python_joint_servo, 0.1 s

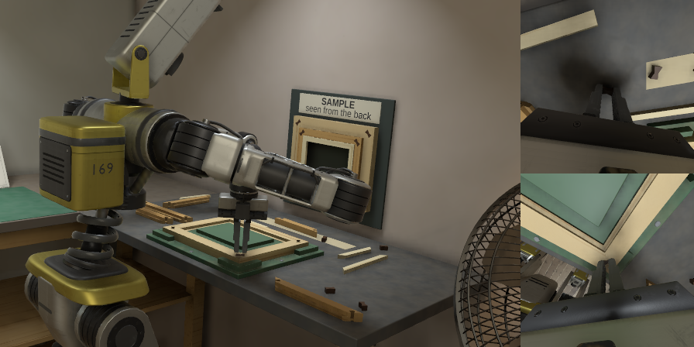R joints 69 44 -81 140 75 -97 47, 266 -129 915, 1 0 -100, 72 -69 0, 7. L joints 84 18 -97 31 -85 80 -12, 618 256 879, 0 0 -100, -41 -91 0, 19. Torso joints 415. Base. Camera -638 -1091 1339, 69 70 -19, 72 -69 7
right.servo_j([1.208, 0.775, -1.418, 2.441, 1.317, -1.697, 0.821])
right.gripper.move(0.007)
left.servo_j([1.462, 0.321, -1.698, 0.535, -1.481, 1.399, -0.205])
left.gripper.move(0.019)
torso.move(0.415)
base.move(0.000, 0.000, 0.000)

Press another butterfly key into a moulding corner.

right.servo_j([1.211, 0.770, -1.417, 2.439, 1.324, -1.703, 0.824])
right.gripper.move(0.009)
left.gripper.move(0.000)
